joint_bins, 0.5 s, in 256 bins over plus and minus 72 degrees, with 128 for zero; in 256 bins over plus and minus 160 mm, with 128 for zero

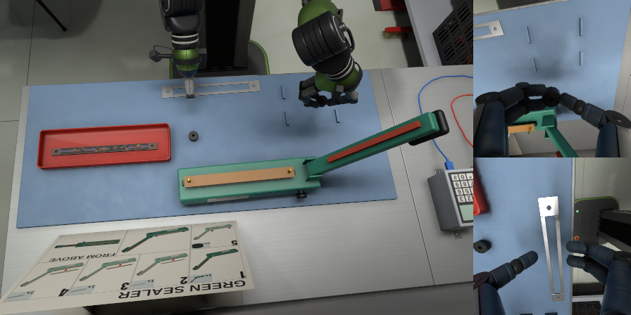R joints -21 -20 118 -15 -60 -157, 385 -130 918, 0 0 -100, -100 -1 0, 38, tips 0 -28 129, 12 27 130, -12 27 130. L joints -15 10 103 -42 -108 -104, 513 175 1008, -1 0 -100, 23 97 -1, 16, tips 0 18 129, 12 -16 130, -12 -15 130. Torso joints 757. Base. Camera 877 -109 1756, -31 9 -95, 10 99 6

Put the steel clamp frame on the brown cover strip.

112 133 116 117 129 148 78 128 128 128 128 128 128 128 128 128 128 128 128 128 128 128 1 128 128 128 128 128 128 128 128 128 128 128 128 128
